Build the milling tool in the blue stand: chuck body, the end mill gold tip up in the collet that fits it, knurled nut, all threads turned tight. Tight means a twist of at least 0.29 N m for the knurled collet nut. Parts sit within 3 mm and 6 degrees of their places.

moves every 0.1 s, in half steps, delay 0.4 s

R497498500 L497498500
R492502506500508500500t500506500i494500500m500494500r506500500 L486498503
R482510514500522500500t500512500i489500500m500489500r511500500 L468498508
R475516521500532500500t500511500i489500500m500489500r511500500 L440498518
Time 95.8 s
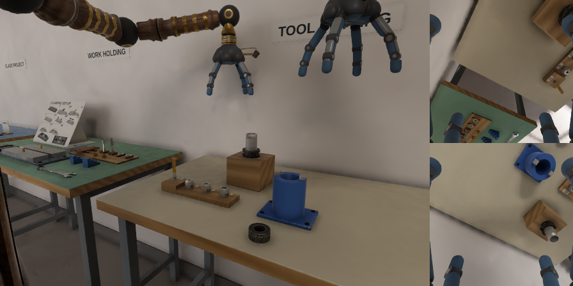C512 R581485419500600500428500570196t500390679i609500679m500609679r391500679e584429315 L513499516500600500572500430195t500610679i610500679m500390679r390500679e409442515

R471518525500536500500t500509500i489500500m500489500r511500500 L413498526e425508510
R469518525500538500500t500506500i489500500m500489500r511500500 L398500531e413504510
R469518525501538499500t500505500i489500500m500489500r511500500 L395500532e408506505
R473520524500536500500t500505500i489500500m500489500r511500500 L395500532e412508501
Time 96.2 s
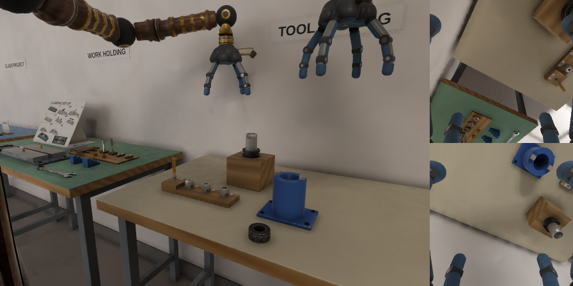C512 R579487421500600500436500577182t500399679i601500679m500601679r399500679e584429317 L509499517500600500572500430195t500610679i610500679m500390679r390500679e406442516

R476520524500536500500t500507500i489500500m500489500r511500500 L401496531e416506497
R476520524500538500500t500508500i489500500m500489500r511500500 L416498526e432506495
R474520522500538500500t500508500i489500500m500489500r511500500 L437498518e456504495
R473520524500536500500t500508500i489500500m500489500r511500500 L465500509
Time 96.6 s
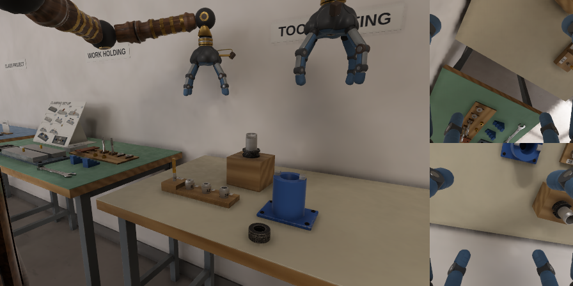C512 R573491427500600500461500592161t500408679i588500679m500588679r412500679e584431322 L487500524500600500572500430195t500610679i610500679m500390679r390500679e386444518

R476520524501536499500t500509500i489500500m500489500r511500500 L487498502
R476520524503536500500t500509500i488500500m500488500r512500500e497506533 L499498499
R474518522501536501500t500509500i488500500m500488500r512500500
R474518522500536500500t500509500i488500500m500488500r512500500
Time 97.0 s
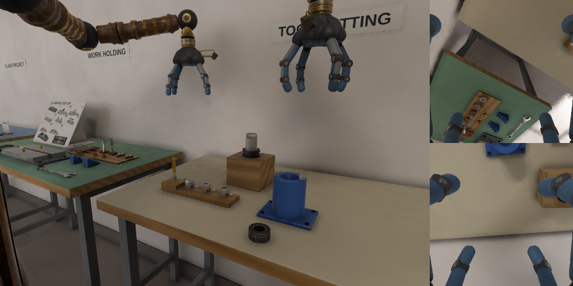C512 R569496432500600499486501599141t500416679i577500679m500577679r423500679e584432328 L472499529500600500572500430195t500610679i610500679m500390679r390500679e369445517

R474518522500538500500t500511500i487500500m500487500r513500500
R474520522500538500500t500512500i487500500m500487500r513500500
R474520522501538501500t500512500i487500500m500487500r513500500e494510536
R474520522503536500500t500513500i494500500m500494500r506500500
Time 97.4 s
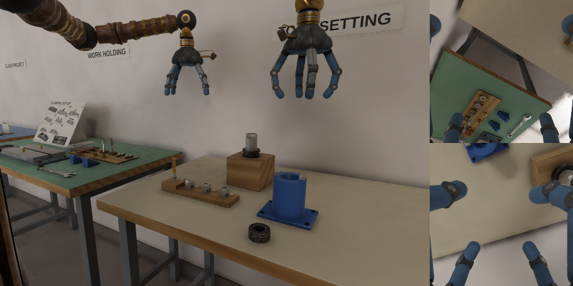C512 R562501438500600500517500599114t500428679i561500679m500561679r439500679e584433335 L471499530500600500572500430195t500610679i610500679m500390679r390500679e368445516

R474518522501536499500t500513499i495500499m500495499r505500499
R474520522500536500500t500513500
R474518525500538500500t500505498i489500497m500489497r511500497
R474520522501538501500t500501500i499500500m500499500r501500500e493510531
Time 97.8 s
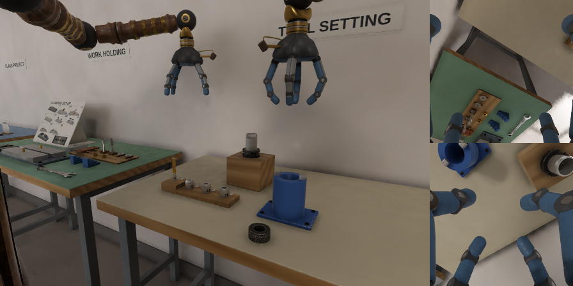C512 R557505444500600500545501589084t500443679i546500679m500546679r454500679e583435342 L470499530500600500572500430195t500610679i610500679m500390679r390500679e368444516

R474520522503536500500t500503499i497500499m500497499r503500499e492508533
R475518521501536499500t500510498i492500497m500492497r508500497
R474516522500538500500t500501501i503500501m500503501r497500501
R474520522500538500500t500501500i499500500m500499500r501500500
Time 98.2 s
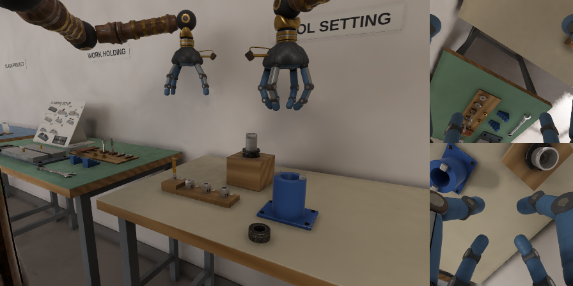C512 R551510449500600499568501573065t500455678i540500678m500540678r460500678e581438349 L470500530500600500572500430195t500610679i610500679m500390679r390500679e368444516

R474520522501536501500t500496502i507500503m500507503r493500503
R476520524503536500500i504500501m500504501r496500501
R476520524501538499500e486514536
R474520522500538500500e485512537
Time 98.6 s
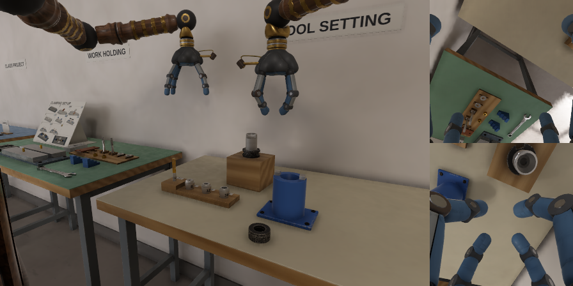C512 R546514455500600499586500551059t500460678i538500677m500538677r462500677e579440355 L470499530500600500572500430195t500610679i610500679m500390679r390500679e368445516

R474518522500536500500e486510533
R475520521503536500500
R475518521503536500500
R474518522500538500500
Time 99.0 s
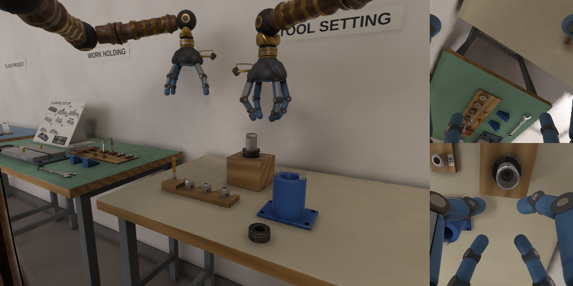C512 R540519461500600499597500524066t500457679i542500679m500542679r458500679e577444362 L470499530500600500572500430195t500610679i610500679m500390679r390500679e368445516

R474518522500538500500
R475518521501536499500
R477518519501534499500e483512530
R484512512501524501500e488504522
